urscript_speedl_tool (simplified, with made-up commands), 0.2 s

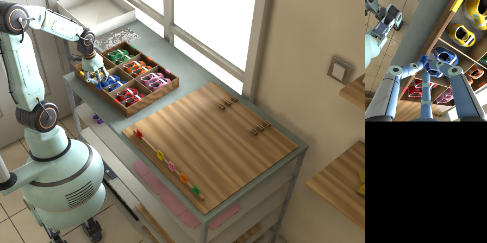R -362 1230 1466, 11 99 11, 72 -15 68, 17, tips 0 -17 147, 14 8 147, -14 8 147. Base. Camera 2144, 1 71 70, 100 -1 0

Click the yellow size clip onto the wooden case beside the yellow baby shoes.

speedl(in_tool([-0.021, 0.010, -0.095, 0.00, 0.00, 0.00]), a=5)
rq_move(224)
set_thumb([0.000, 0.000, 0.000])
set_index([0.000, 0.000, 0.000])
set_middle([0.000, 0.000, 0.000])
set_base([0.000, 0.000, 0.00])
